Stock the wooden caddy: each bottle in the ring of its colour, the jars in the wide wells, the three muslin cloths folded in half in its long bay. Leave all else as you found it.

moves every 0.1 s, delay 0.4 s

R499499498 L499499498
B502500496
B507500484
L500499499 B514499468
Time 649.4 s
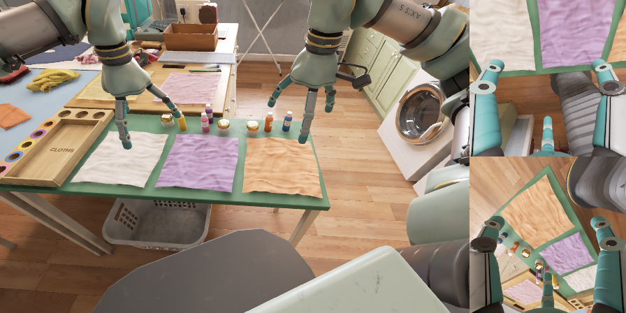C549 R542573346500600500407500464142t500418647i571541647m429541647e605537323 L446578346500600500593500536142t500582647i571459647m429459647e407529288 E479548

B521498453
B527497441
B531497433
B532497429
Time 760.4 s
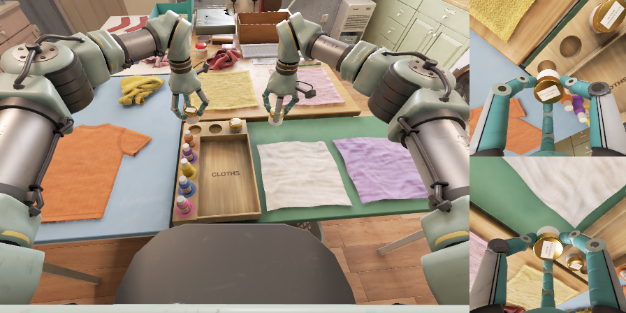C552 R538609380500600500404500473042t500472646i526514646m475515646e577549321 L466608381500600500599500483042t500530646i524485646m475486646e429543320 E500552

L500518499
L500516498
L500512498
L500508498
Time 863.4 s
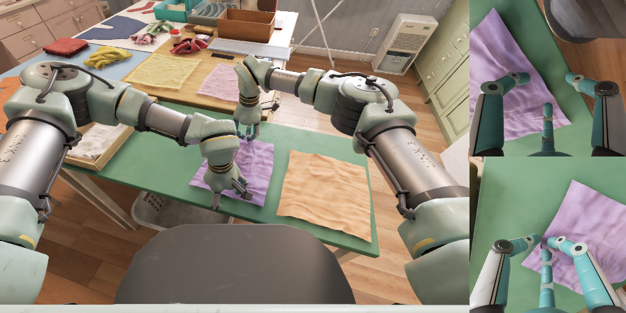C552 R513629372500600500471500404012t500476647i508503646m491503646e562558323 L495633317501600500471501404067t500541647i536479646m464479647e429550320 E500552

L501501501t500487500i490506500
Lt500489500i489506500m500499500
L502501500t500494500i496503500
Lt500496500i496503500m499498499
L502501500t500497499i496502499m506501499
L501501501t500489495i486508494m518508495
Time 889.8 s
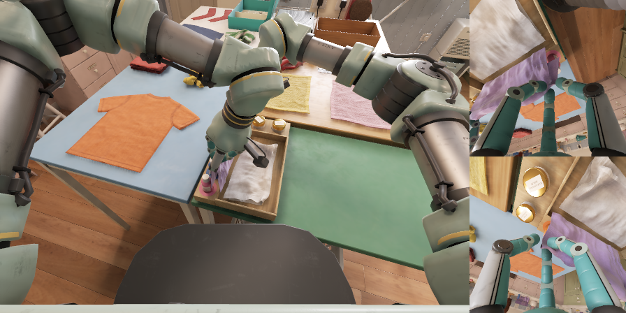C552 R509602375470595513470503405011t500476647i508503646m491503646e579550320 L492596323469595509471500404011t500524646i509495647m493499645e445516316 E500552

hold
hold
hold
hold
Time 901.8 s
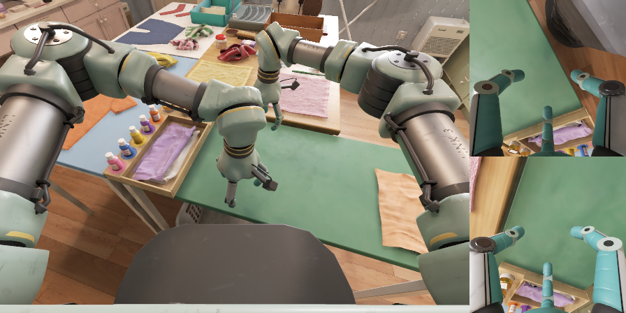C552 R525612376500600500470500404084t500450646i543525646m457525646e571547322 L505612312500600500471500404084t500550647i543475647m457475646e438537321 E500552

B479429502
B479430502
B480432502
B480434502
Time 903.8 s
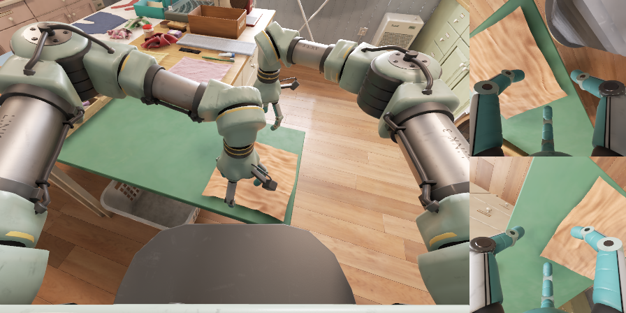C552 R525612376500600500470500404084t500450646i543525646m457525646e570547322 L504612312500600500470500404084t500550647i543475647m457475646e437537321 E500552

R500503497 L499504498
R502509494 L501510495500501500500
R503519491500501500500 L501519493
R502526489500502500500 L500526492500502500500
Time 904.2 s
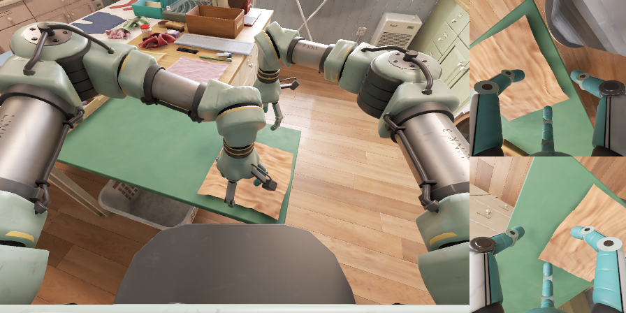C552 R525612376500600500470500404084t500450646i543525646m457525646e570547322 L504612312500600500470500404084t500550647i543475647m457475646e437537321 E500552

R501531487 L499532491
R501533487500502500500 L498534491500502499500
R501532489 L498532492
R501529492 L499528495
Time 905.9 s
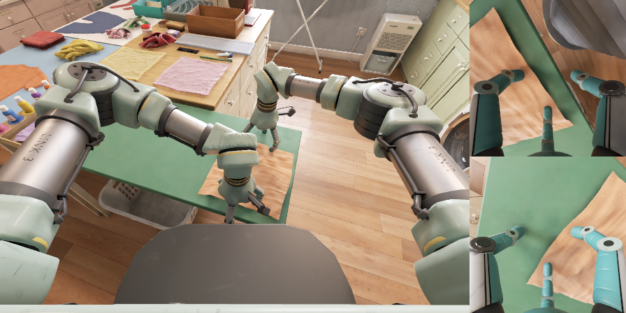C552 R526633371500600500468500405084t500450646i543525646m457525646e574560321 L504633309501600500468500405084t500550647i543475647m457475646e439551322 E500552

R504500496t500512500i490494500m511495500 L506501499t500487500i489506500
R504501496t500510500i489494500m511495500 L505501499t500494500i489507500
R503501496501500499500t500505500i500499500m511494500 L504501499t500494500i493505500
R503501496t500501500i497498499m502499500 L503501499t500499500i498502499
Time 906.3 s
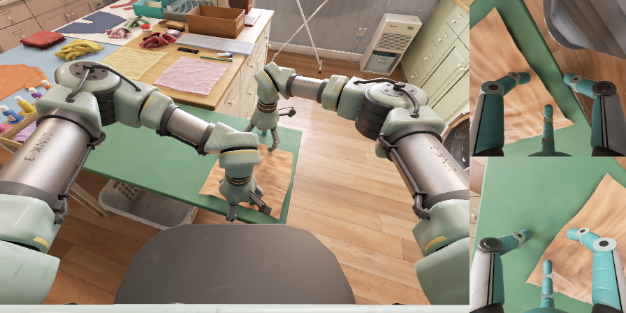C552 R527633371500600499468499405065t500463646i536521647m463521646e575560321 L505633309500600500468501405066t500536647i534480647m458478647e441551323 E500552

R503501496t500507497i488492496m510495496 L502501499t500492497i491506496m510506499
R504501496t500501500i496498499m501500499 L503501499t500499500i496504499m503501500
R504501495i492495500 L504501499i496503500m510505500
R504500495t500506498i492495497m510495497 L506501499t500495498i493504497m512506498
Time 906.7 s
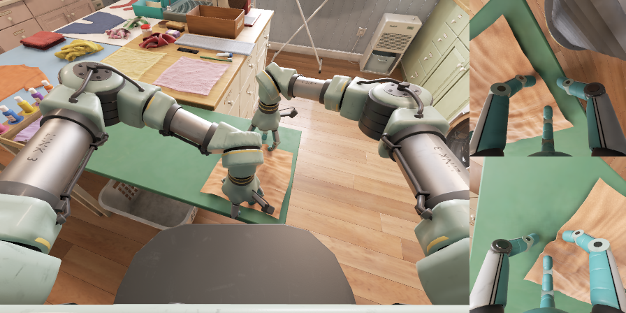C552 R528633370500600499468500405044t500476646i530518647m473515647e576559321 L507633310501600500468501405054t500525647i525484648m457475647e441551323 E500552

R504500495t500499501i500500501m501500501 L506501499t500483492i481511489m526513494
R504500495i498499501m503500501 L506501499t500494498i494504498m508503499
R504499496t500498501i502501501m500501501 L505499499t500489496i487508494m515508496
R504500495t500510496i488493495m513494495 L504498500t500512505i512493507m499499503
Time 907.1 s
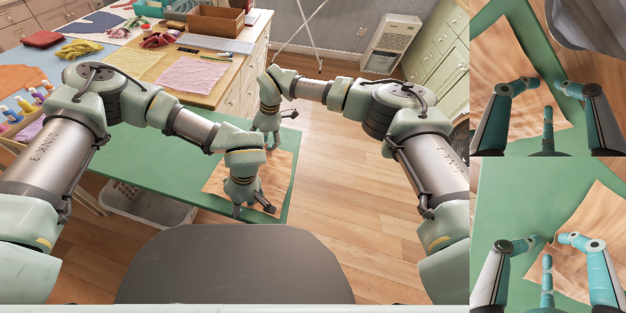C552 R529633368501600500468500405036t500479646i524514646m475514645e578559320 L508633310501600500468501405047t500522646i520489646m456477647e443551323 E500552

R504500495t500499500i500499501m503501501 L504499500m506503503
R503500495m502500501 L504499500t500507504i507496505m502501503
R502499496i505503503m498502503 Lt500505502i506497502m507503502
Rm499502502 L503501499i503498501m508502501
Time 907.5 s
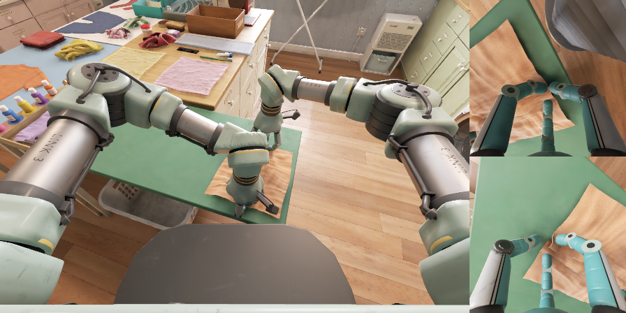C552 R529633367500600500468500405031t500479646i520512646m476512646e580559320 L510633310501600500468500405018t500511642i508496641m473485644e444552323 E500552

Ri503502501m499503502 Lt500503500m509502500
R501500498i503502501m499504502 Lm510501499
Rm499505502 Lm511501499
Ri502502501 Lm512500498
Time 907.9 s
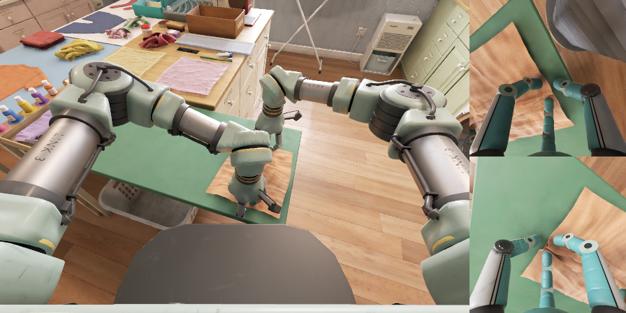C552 R531633367501600500468501405026t500479646i517510646m481509645e581559319 L511633310500600500468500405028t500519646i516491646m474488647e445551323 E500552

Ri502502501m499506502 Lm513500498
Lm514500497
hold
Ri501501501m499505501 Lm511500497
L501501498
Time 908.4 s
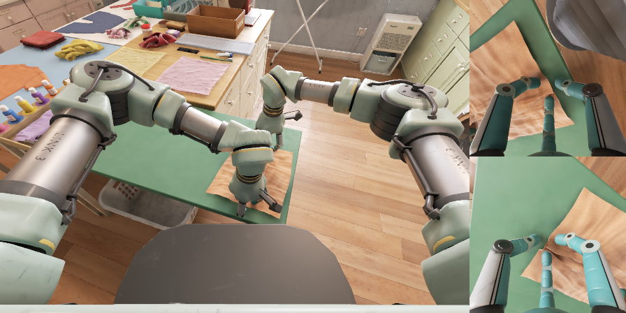C552 R531633366501600500468501405028t500478646i520511646m481509646e582559319 L511633311500600501468500405031t500522646i519489647m476489648e446551323 E500552

hold
Ri501500501 Lm501500499
Li503500501m498500500
Lm494500501
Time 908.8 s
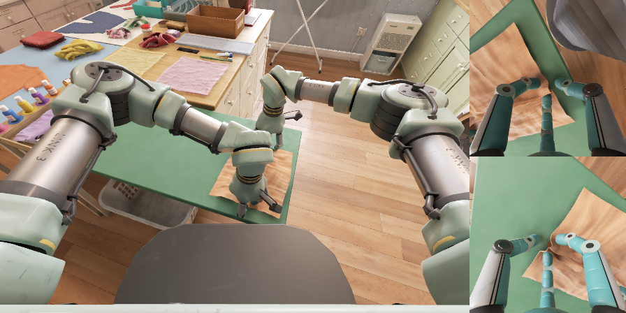C552 R531633366500600500468501405029t500478646i520512647m480512647e582559319 L511633310500600500468500405025t500522646i518489646m487489646e446551323 E500552

Lm493500502
Li504500501m494500501
Rm500502501 Lm494499501
Ri502500500m500501501 Li505500501m494499501
R500499498 L499498499m494499501
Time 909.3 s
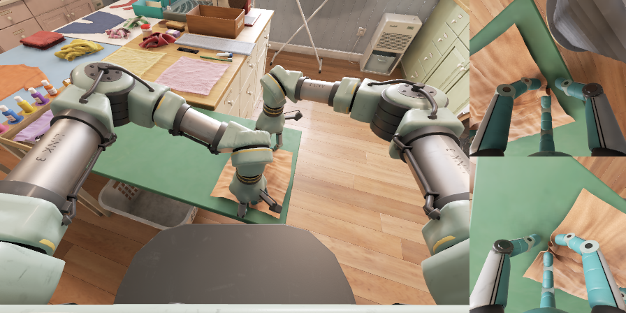C552 R531633366500600500468500405029t500478646i519511647m480513647e582559319 L511633310501600500468500405024t500522646i517489646m486489645e446552323 E500552

R500496498 L499495499m495499502
R500492498 L499491499m495499502
R500489499500500500500i500501500m500501500 L500488499i501500501m498499501
R499488499i499500500m500499500 L500488498i498500500m501500500
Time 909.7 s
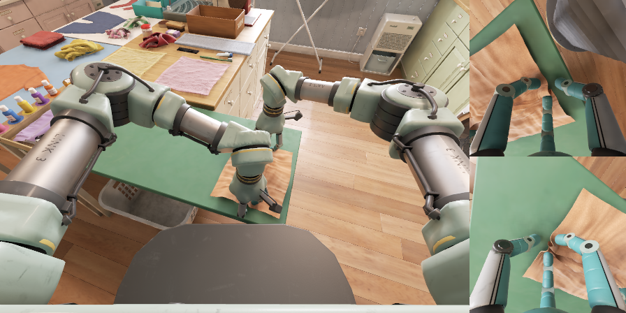C552 R531633366500600500468500405029t500478646i519511647m480512647e582559319 L511633310501600500468500405027t500522646i519489646m482489646e446552323 E500552

R499489499m500498499 L499490498m503500499
L499493499
R500495499
hold
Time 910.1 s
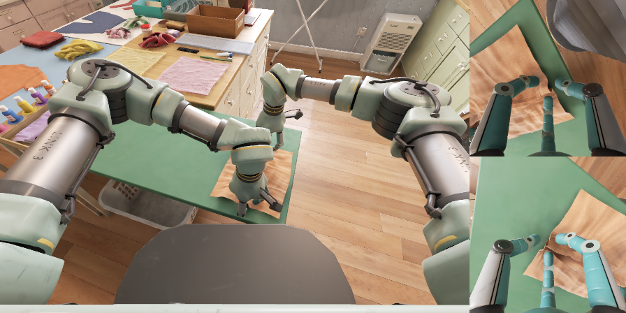C552 R531631366501600500468500405030t500478646i520512647m480513648e582558319 L511631310501600500468500405032t500522646i522489647m478488647e445550323 E500552

hold
hold
hold
hold
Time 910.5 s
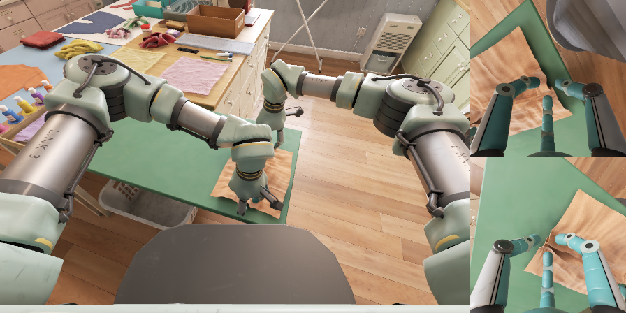C552 R531629366500600500468500405029t500478646i520511647m480512647e582557319 L511629310501600500468500405030t500522646i520489647m480488646e445549323 E500552

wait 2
Rt500493500i506503500m494503500 L498499499t500507500i505496500m494497500
R498499500t500488500i510506500m490505500 L497500498t500512500i509494500m490495500
R497500502i509505500m491505500 L496501498
R496501503 L495502498501500501500
R497503502 L496503499
R497504501 L497505499
R498505500 L498505499
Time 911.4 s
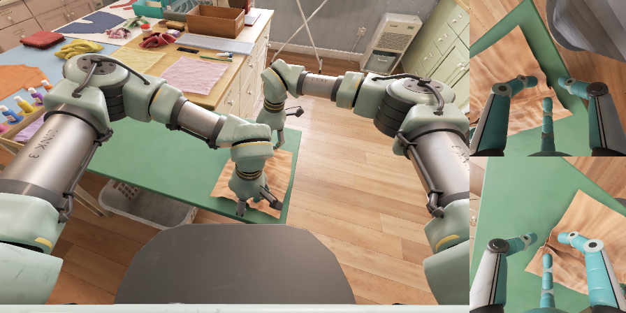C552 R531629366500600500468500405044t500470646i526515647m474515647e582556319 L511629310501600500468500405044t500531646i526485647m474485646e445549323 E500552

R499505499 L499505498
R500504499 L499504499
R500503499 L500503499
R500502499 L500503499
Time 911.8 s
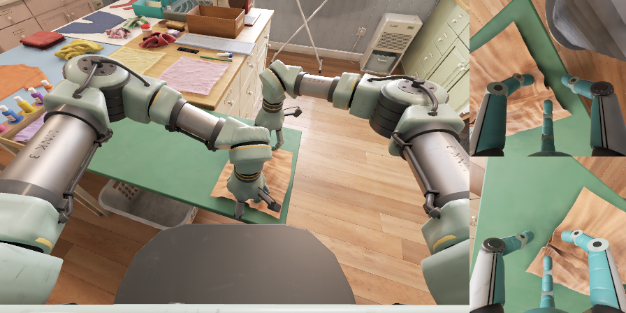C552 R530630367500600500468500405052t500466646i529517647m470517647e580557320 L510630310500600500468500405052t500534646i529483647m471483646e445549323 E500552

R499502498 L500502499
R499502498 L499502499
R499502498 L499502499
hold
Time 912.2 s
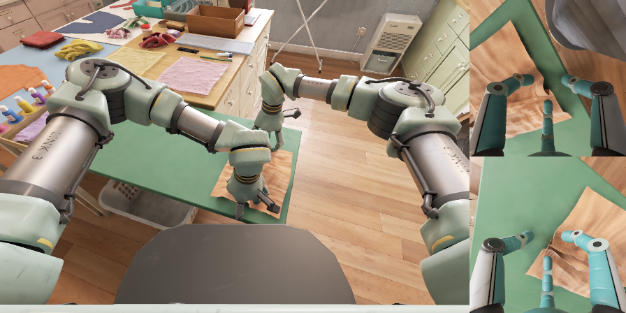C552 R530632367500600500468500405052t500466646i529517647m470517647e580558320 L510632310500600500468500405052t500534646i529483647m471483646e445550323 E500552

R500500499
hold
hold
R500500498t500508500i492496500m507496500 L500500500t500492500i493504500m507504500
R499500498t500512500i489494500m510494500 Lt500488500i489506500m510506500
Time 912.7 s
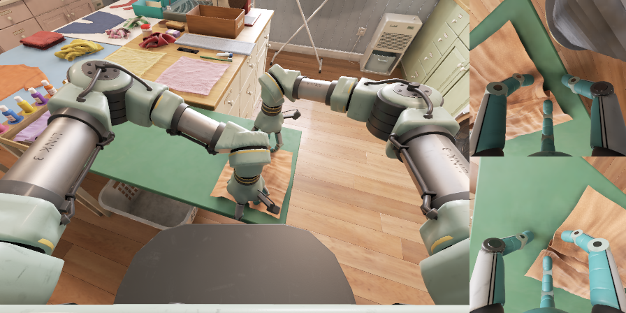C552 R530633367500600500468500405052t500466646i529517647m471516646e580559320 L510633310500600501468501405052t500534646i529483647m470483646e445551323 E500552

R499500497t500511500m511494500 L500500501t500489500m510506500
Rt500506498i489494496m510495497 Lt500494498i489506496m509505497
R499501498t500502500i498499499m503499500 L499501501t500498500i498501499m502501500
R498501498t500505498i491495496m507496497 L499501501t500493498i490505496m508504497
R498499497t500513495i484491492m515491492 L500499501t500486495i483510492m516509492
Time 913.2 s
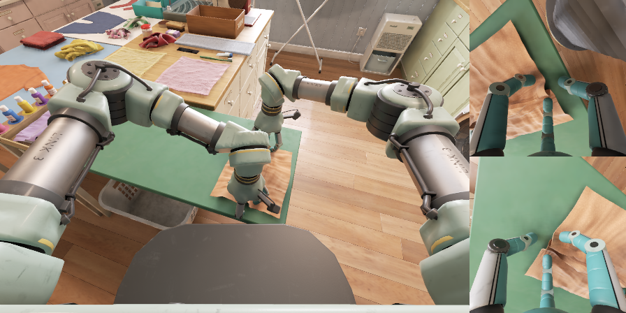C552 R530633367500600500468500405039t500475646i525514648m475513647e580559320 L510633310501600501468501405039t500526647i526485648m477487647e445551323 E500552

R499499496t500501500i498499500m501499500 L500499501t500499500i499500500m501500500
Rt500504499i494497498m506497498 Lt500506502i505497503m494496503
R500498497t500492504i509505505m491506505 L500499500t500509504
Ri506504504 Lt500504502
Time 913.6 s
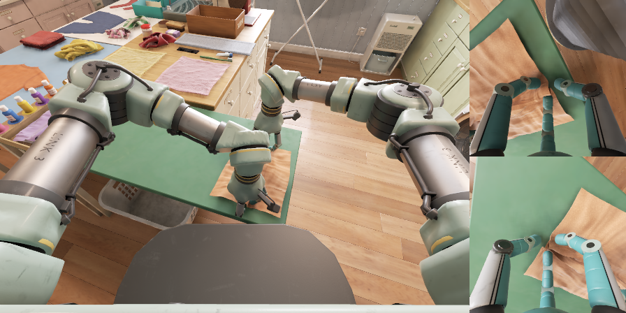C552 R529633367501600500468500405023t500481645i518510645m484509645e580559320 L510633311500600500468500405021t500519645i517490645m484491645e445551323 E500552

Ri506504503 Li503498502m497498502
Lm497499502
Ri503502501m496502501
Rm496502502 Li503498502
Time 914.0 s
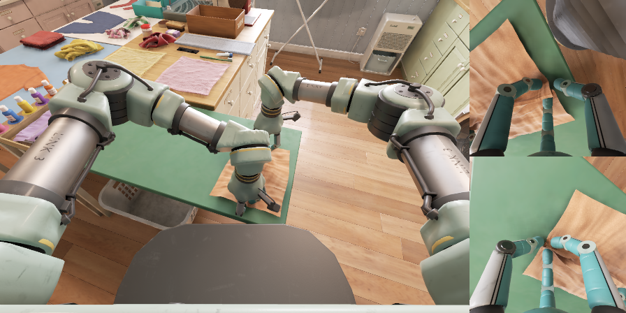C552 R529633366500600500468500405017t500482645i514508644m487508644e580559319 L510633311500600500468500405023t500521646i517490645m484490645e445551323 E500552

Lm497498501
Ri503502501 Lm496498501
Rm496502502 L499499500i504498502e496504500
L499498501
Ri502501501 L500497503i504497502
Rm495502502 L501498505i504497501m498499501
L501499506m500500501
Rm495503502 L501499505m502501500
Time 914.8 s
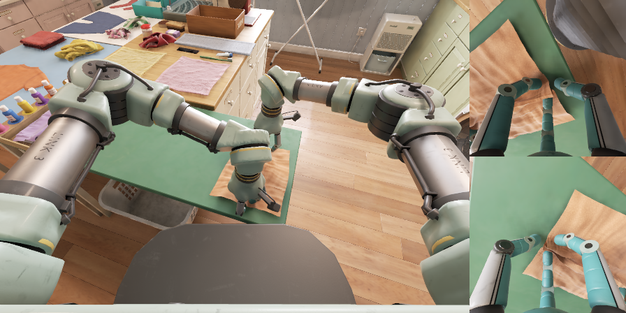C552 R529633366500600500468500405026t500479647i518511646m483510646e581559320 L510633311500600501468500405025t500521647i517490646m482489646e445551323 E500552

L500500503m502501499
Rm494503502 L500501502i500499500
hold
Li499499500
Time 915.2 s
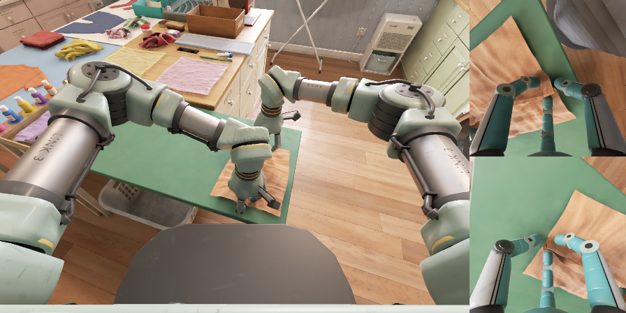C552 R529633366500600500468500405026t500479647i519511646m483510646e581559320 L510633313500600500468500405029t500521647i520489647m479488647e445551323 E500552

Ri502500501
L499500499i498499500
hold
hold
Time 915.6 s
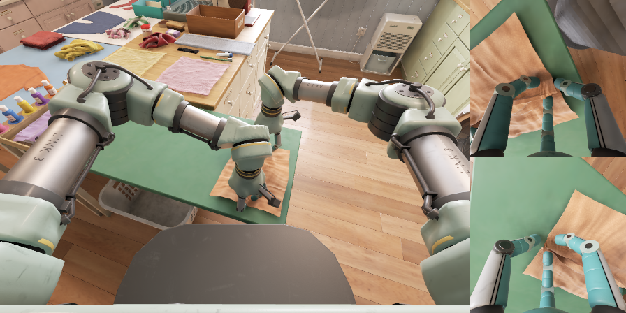C552 R529633366500600500468500405027t500479647i519511647m482511646e580559320 L511633314500600500468500405028t500521647i521489647m481489646e445551323 E500552

Ri492495500m508496500 Li498498500
Li497498500
Ri491495499m508495500
Ri489494497m510494498
Ri489494496m509495497
Ri490495497 Li497500500
Ri492496497
hold
